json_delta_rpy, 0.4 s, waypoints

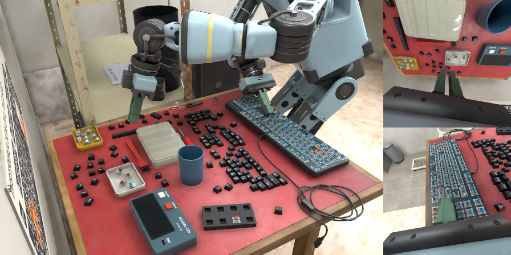R 191 313 784, -25 71 -65, 92 38 6, 0. L 606 513 911, 30 11 -95, -20 98 5, 10. Base. Camera 514 1259 1346, -6 -84 -54, -100 9 -2

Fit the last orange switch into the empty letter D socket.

{"right": {"position": {"x": 1.7, "y": -3.5, "z": -23.5}, "rotation": {"roll": -3.2, "pitch": -0.5, "yaw": -0.2}}, "left": {"position": {"x": -66.6, "y": 71.2, "z": -0.6}, "rotation": {"roll": -1.2, "pitch": 5.6, "yaw": -3.8}}}
